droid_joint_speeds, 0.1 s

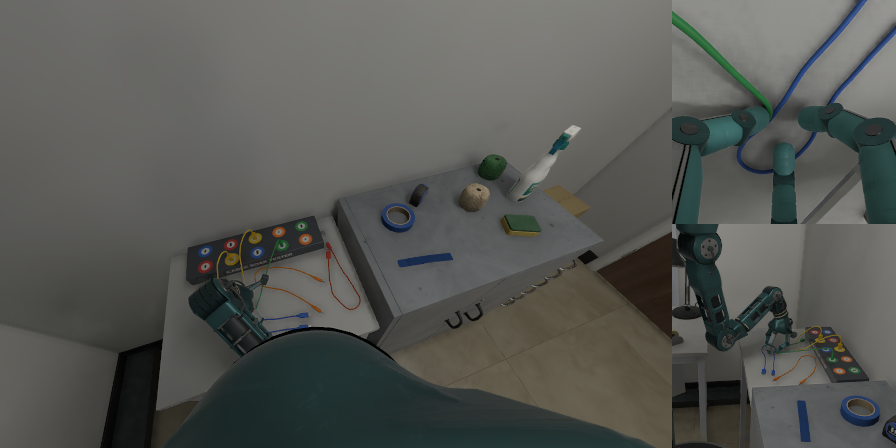R joints -37 7 117 -16 -101 -150, 345 186 20, -24 -1 -97, -97 -1 24, 27, tips 0 -22 152, 19 11 152, -19 11 153. Torso joints 648. Base. Camera 103 -18 735, 59 -14 -79, -23 -97 0

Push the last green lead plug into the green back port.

[-0.12, -0.02, 0.02, -0.30, -0.18, 0.61, 0.83, 0.000, 0.000, 0.000, 0.000, 0.000, 0.000, 0.000, 0.000, 0.000, 0.000, 0.000, 0.000, 0.00]
